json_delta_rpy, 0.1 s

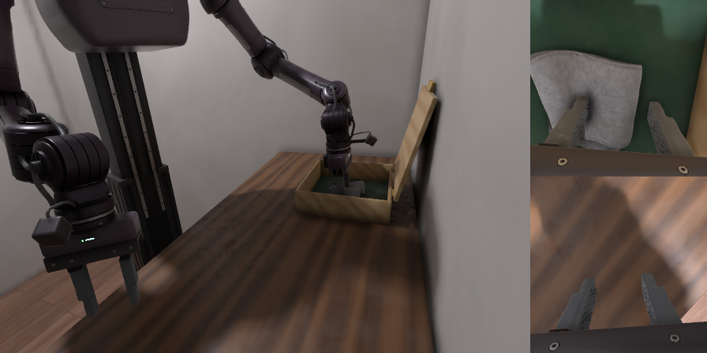R 386 -270 103, 15 -9 -99, -51 -86 0, 46. L 437 357 42, 13 4 -99, 29 -96 0, 60. Base. Camera 773 -336 403, -64 68 -37, 75 66 -8

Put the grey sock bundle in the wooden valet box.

{"left": {"position": {"x": 2.1, "y": -6.7, "z": 6.1}}}
